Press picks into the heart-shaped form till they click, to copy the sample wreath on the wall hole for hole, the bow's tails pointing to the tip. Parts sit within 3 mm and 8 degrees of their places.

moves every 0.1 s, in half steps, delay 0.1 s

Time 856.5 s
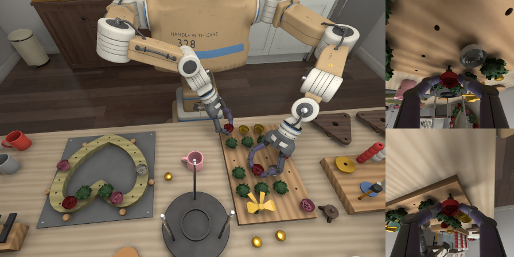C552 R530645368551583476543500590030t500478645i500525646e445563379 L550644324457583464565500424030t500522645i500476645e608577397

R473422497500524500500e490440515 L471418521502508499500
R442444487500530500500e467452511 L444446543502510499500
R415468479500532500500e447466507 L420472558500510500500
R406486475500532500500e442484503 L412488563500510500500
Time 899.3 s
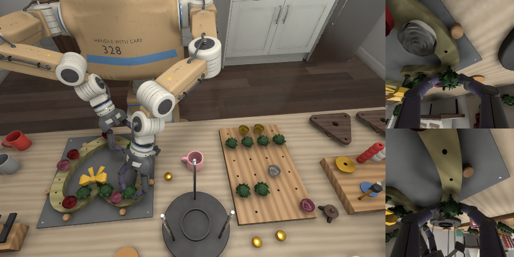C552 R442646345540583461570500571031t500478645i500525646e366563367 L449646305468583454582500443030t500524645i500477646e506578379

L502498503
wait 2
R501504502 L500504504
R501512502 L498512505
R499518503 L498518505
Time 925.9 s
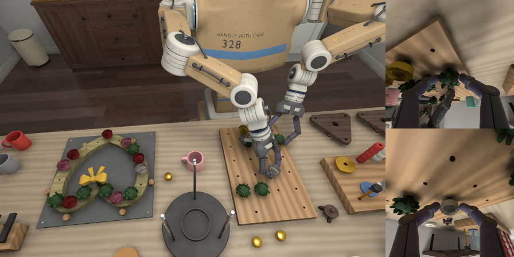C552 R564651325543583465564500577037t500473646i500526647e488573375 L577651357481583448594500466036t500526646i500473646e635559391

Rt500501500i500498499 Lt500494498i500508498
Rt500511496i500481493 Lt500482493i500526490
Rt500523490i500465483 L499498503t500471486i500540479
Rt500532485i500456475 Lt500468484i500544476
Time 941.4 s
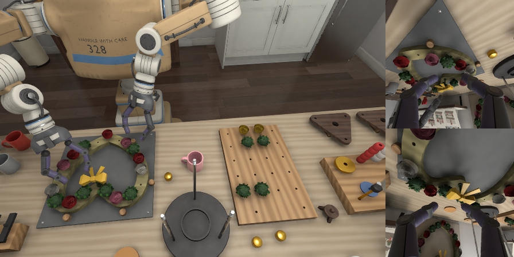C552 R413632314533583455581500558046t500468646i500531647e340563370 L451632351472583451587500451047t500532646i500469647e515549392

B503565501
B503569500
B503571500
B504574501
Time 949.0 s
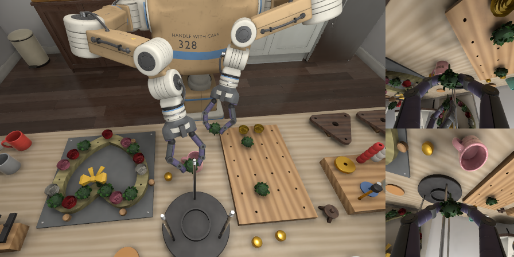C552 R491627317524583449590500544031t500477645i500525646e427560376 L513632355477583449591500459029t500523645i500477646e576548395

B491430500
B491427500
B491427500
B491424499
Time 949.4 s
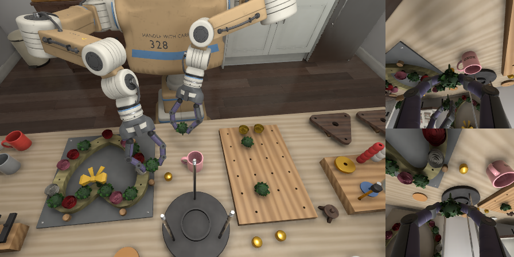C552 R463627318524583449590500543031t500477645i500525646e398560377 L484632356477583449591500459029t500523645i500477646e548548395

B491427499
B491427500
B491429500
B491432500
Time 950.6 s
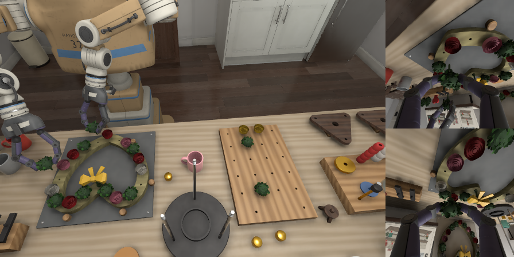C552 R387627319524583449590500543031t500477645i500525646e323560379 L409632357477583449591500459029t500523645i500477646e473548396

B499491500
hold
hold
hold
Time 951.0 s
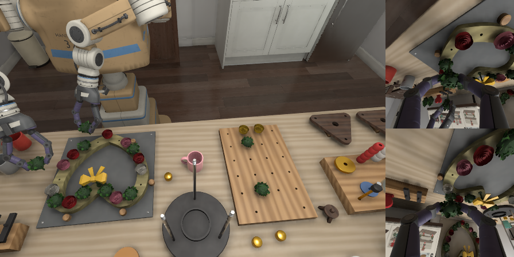C552 R382627320524583449590500543031t500477645i500525646e318560379 L404632357477583449591500459029t500523645i500477646e468548396

hold
R504520503 L504512503
R509544504 L509528504
R509558504 L508536502
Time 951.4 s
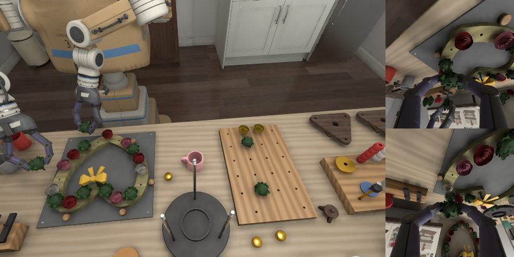C552 R383630320524583450590500543031t500477645i500525646e319563378 L404634357477583449591500459029t500523645i500477646e468551396

R505554504 L504532503
R502544503 L501526502
R499532503 L500520504
R499518503
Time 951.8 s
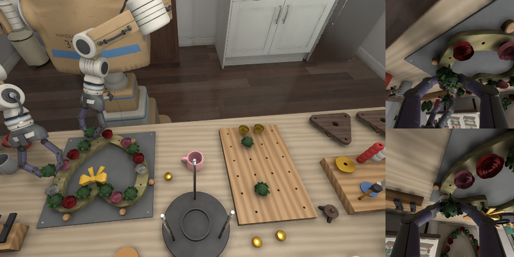C552 R384639320524583449590500543031t500477645i500525646e319568377 L405640357477583449591500459029t500523645i500477646e468554394

L502502503
L501498502
hold
hold
hold
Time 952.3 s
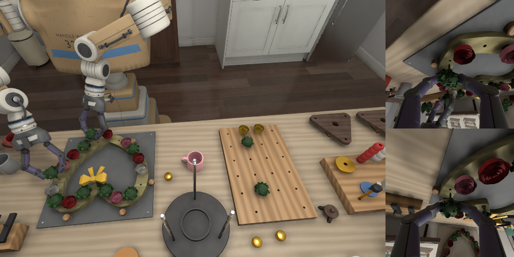C552 R384642320524583449590500543031t500477645i500525646e319570377 L405642357477583449591500459029t500523645i500477646e468556394

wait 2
R501504502 L502504503
R499512503 L504512503
R499518503 L504518503
R499520503 L503518501
L501512502
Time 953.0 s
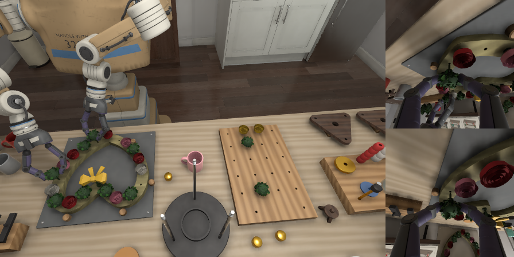C552 R384645320524583449590500543031t500477645i500525646e319572377 L406645357477583449591500459029t500523645i500477646e468558393

hold
hold
R499498503
hold
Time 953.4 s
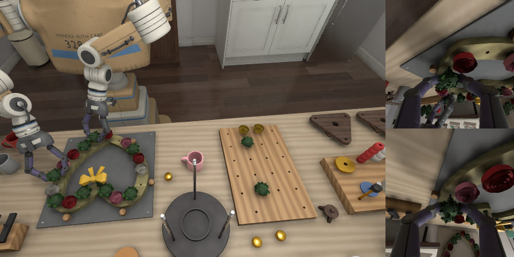C552 R384646320524583449590500543031t500477645i500525646e319572377 L406647357477583449591500459029t500523645i500477646e468559393

hold
hold
R499498503
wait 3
R501506502 L500504504
R502512503 L500512504
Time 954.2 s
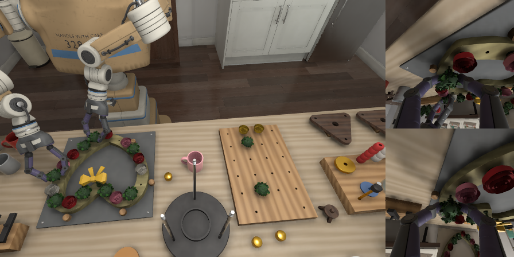C552 R383647320524583449590500543031t500477645i500525646e319573377 L406647357477583449591500459029t500523645i500477646e468559393

R500518504 L500518504
R499518503 L499518503
R499518503 L500518504500502500500
R499522503500500500500 L500522504
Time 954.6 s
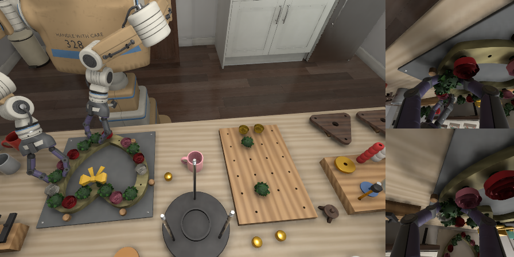C552 R383649320524582449590500543031t500477645i500525646e319575377 L406649357477583449591500459029t500523645i500477646e468561392

R499524503 L500522504
R501524502 L500522504
hold
hold
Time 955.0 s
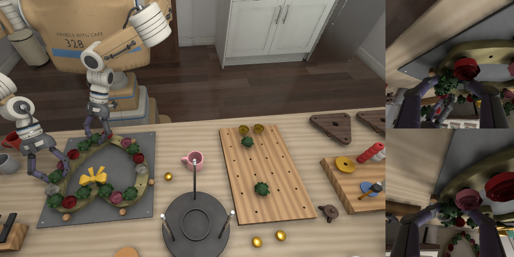C552 R383650320525582448590500543030t500477645i500524645e319576377 L406650357476582448591500459029t500524645i500478645e468562392

R499512503504500503500t500523491i500465485 L500512504t500476491i500533485
R499504503t500508498i500487497 L500504504t500492498i500512497
R499504503t500499500i500501500 L500502504t500501500i500499500
R500500504t500497500i500502500 L500500504t500503500i500498500
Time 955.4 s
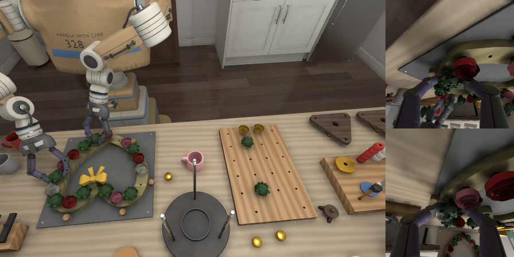C552 R383650320524582449590500543032t500477645i500525646e319575377 L406649357477583449591500458031t500524645i500476645e468562392

R500478504t500495500i500504500 L500482504t500505500i500496500
R501448506t500493500i500504500 L500458504t500506501i500494501e502466508
R501422513500494500500t500494501i500504501 L504436503500502500500i500494501
R504414528500488500500t500497501e484444509 L511428499500504500500i500496501
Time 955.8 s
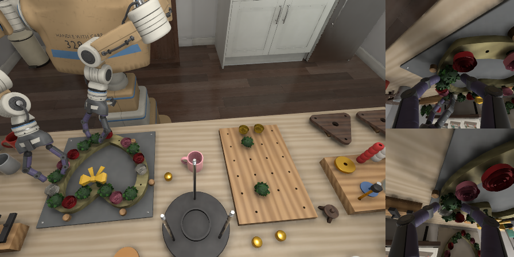C552 R383644320524583449590500543043t500470645i500530646e318573377 L406645357477583449591500458042t500530646i500471646e468559393

R506432556500484500500t500499501i500501500 L530434483500506500500
R514462582500482500500 L550448467500508500500
R533484592501482502500 L562468456500510500500
R551494591501482502500 L570486449500510500500
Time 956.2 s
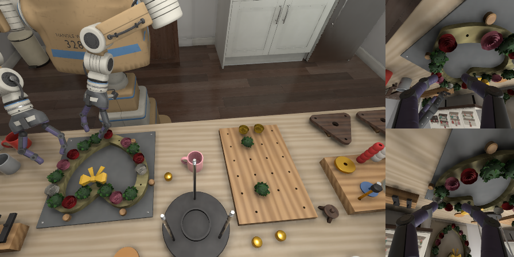C552 R386632335531582452584500554046t500468646i500531646e314563378 L414632351474583451588500453046t500532646i500469647e481551397

R570498580500482500500 L563496440498508501500
R579500568502482499500 L547498432498508501500e530516504
R586498564503482501500 L523498423500508500500
R583498559503482501500 L499496420500508500500
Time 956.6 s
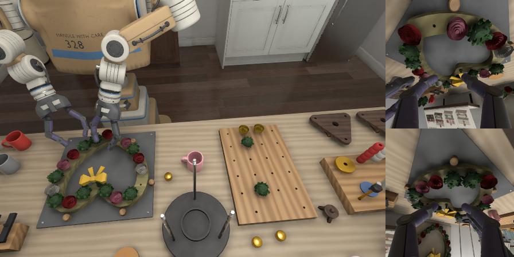C552 R400632348536582456577500563046t500468646i500531646e321563378 L424632339471583452585500448046t500532646i500469647e488553399

R579498555500484500500 L481498426498508501500
R569498551499486498500e561498507 L474496437497506499500
R544498533499490498500 L481496462
R515496515
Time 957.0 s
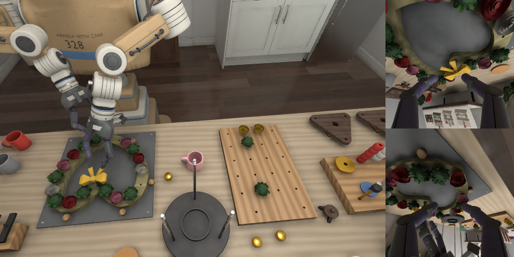C552 R416632359540583460570500572047t500468646i500531646e337561379 L421632324469583454583500444046t500532646i500469647e480557395

L497498502498500501500
hold
hold
hold
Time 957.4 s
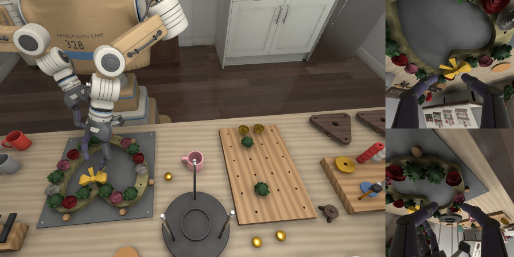C552 R416632359541583461569500572047t500468646i500531646e337561379 L421632324468583454583500444046t500532646i500469647e480557395

R499498503
L497498504
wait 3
B500501500
B501507500
B502515500
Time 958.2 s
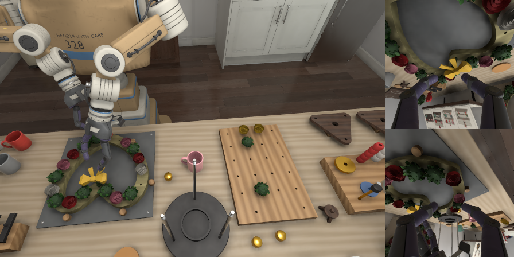C552 R416632359541582461569500572047t500468646i500531646e337562379 L421632324468583454583500444046t500532646i500469647e480558395

B503524500
L504498503 B504532500
B505540500
B506547499
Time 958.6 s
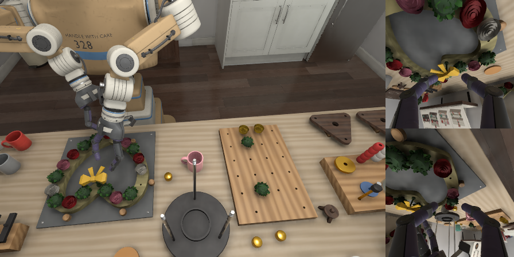C552 R427632359541582461569500572047t500468646i500531646e346562379 L431632324469583454583500444046t500532646i500469647e489558395

B507554499
B508560500
B509564500
B509567500
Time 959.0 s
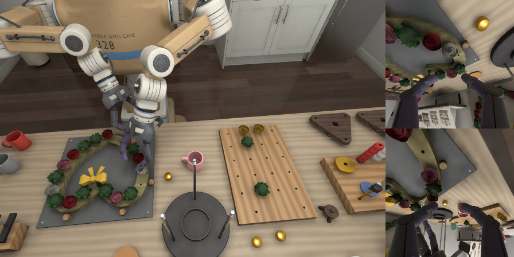C552 R450632358541582461570500572047t500468646i500531646e368562378 L455632323468583454583500444046t500532646i500469647e511558394

B509570500
B510574500
B510574500
B510574500
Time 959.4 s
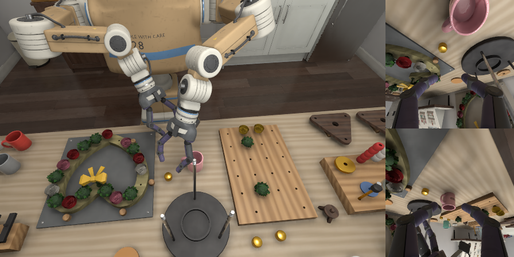C552 R484632357541583461570500572047t500468646i500531646e404562377 L488632322468583454583500444046t500532646i500469647e547558393

B509573500
B509570500
B509569499
B509565499
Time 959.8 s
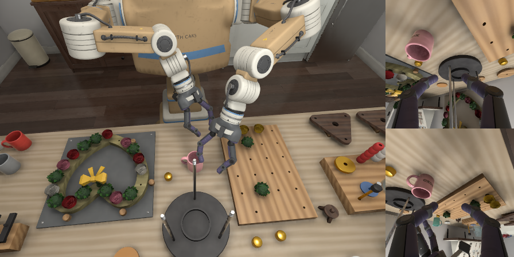C552 R513632356541582461570500572047t500468646i500531646e434561376 L517632321468583454582500443046t500532646i500469647e577558392

B507558500
R497498502 B506552500
B506546500
B506540500
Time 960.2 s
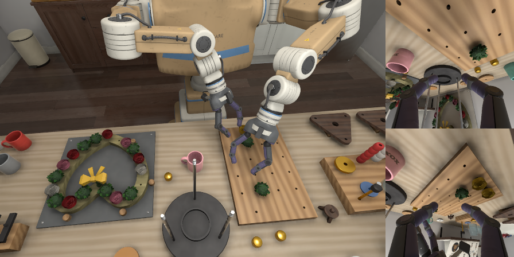C552 R536632355541582461570500572047t500468646i500531646e456562376 L540632321468583454582500443046t500532646i500469647e599557391

B504532500
B503522500
B502515500
hold
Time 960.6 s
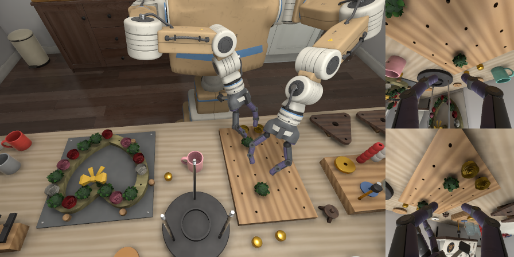C552 R546632355540583461570500572047t500468646i500531646e466562375 L550632320468583454582500443046t500532646i500469647e609557391

hold
hold
hold
hold
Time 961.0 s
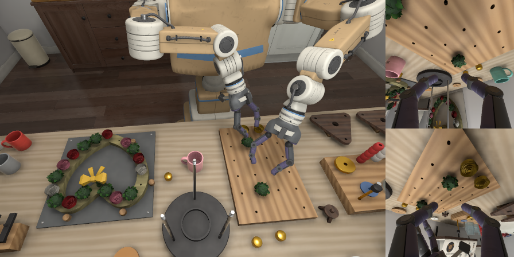C552 R546632355541582461570500572047t500468646i500531646e467562375 L550632320468583454582500443046t500532646i500469647e610558391

hold
hold
R498526501 L501508469
R499554498 L504526441
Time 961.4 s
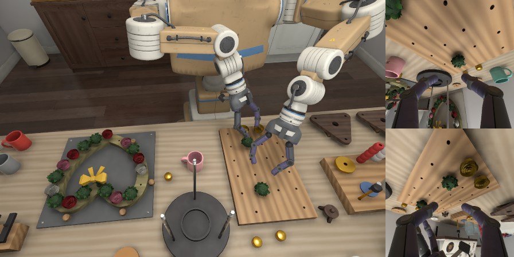C552 R547633355541582461570500572047t500468646i500531646e467562375 L551632320468583454582500443046t500532646i500469647e610558391

R501568497 L503556443
R500566500500502500500 L500576468
R499552503 L500572491
R498540505 L501556502
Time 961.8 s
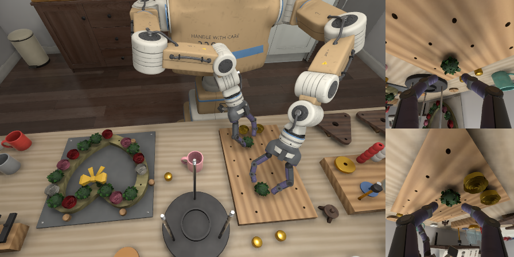C552 R547648354540583461570500571047t500468646i500531646e468573374 L551647309468583454582500443046t500532646i500469647e602570387

R497520504500500500500 L500530504
hold
hold
hold
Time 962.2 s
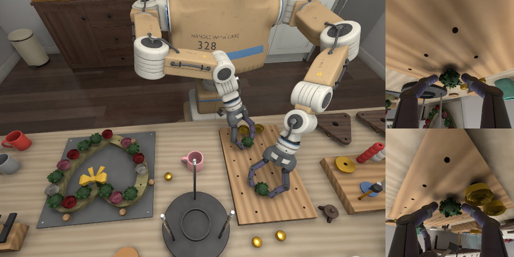C552 R546651354540583461570500571047t500468646i500531646e468575374 L551651309468583454582500443046t500532646i500469647e602573387

L499498503
hold
R501496502
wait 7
Rt500505500i500496500 Lt500495500i500505500
hold
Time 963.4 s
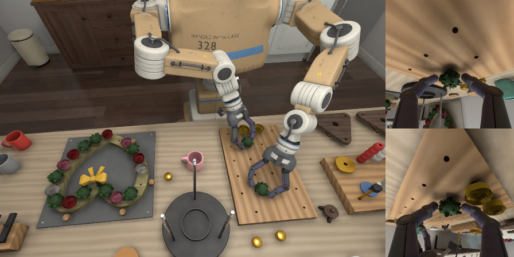C552 R547651354540583461570500571047t500468646i500531646e469575374 L551651309468583454582500443046t500532646i500469647e602573387

Rt500505500i500496500 Lt500495500i500505500
Rt500505500i500496500 Lt500495500i500505500
Rt500505500i500496500 Lt500495500i500505500
Rt500505500i500496500 Lt500499500i500501500
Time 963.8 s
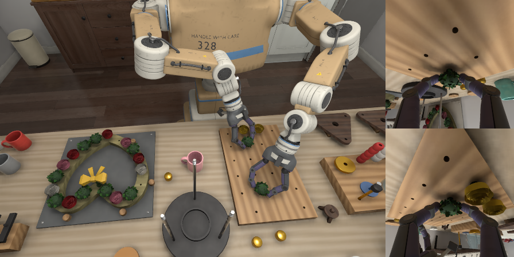C552 R547651354540583461570500571036t500474646i500527646e469575374 L551651309468583454582500443035t500526646i500474647e602573387

Rt500506498i500492498 Lt500489496i500518494
Rt500517493i500474490 Lt500477490i500534484
Rt500528486i500459479 Lt500469485i500544475
Rt500530485i500456476
